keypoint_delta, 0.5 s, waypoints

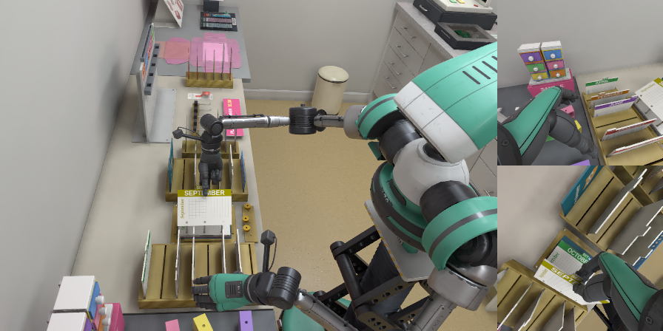R -61 898 890, 6 64 -77, -6 77 63, 0, tips 15 39 124, 24 53 126, 6 53 125, -10 43 55, -22 42 51. L 6 830 526, -10 83 55, 99 1 16, 96, tips 15 12 123, 21 -106 124, 4 -106 125, -13 -107 122, -28 -104 102. Base. Camera 1001, 6 65 75, 100 -9 0

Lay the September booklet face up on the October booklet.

R499544514498500500498500500t502517494i498490497m499493496r500499500l501500500 L500501500 B500500500
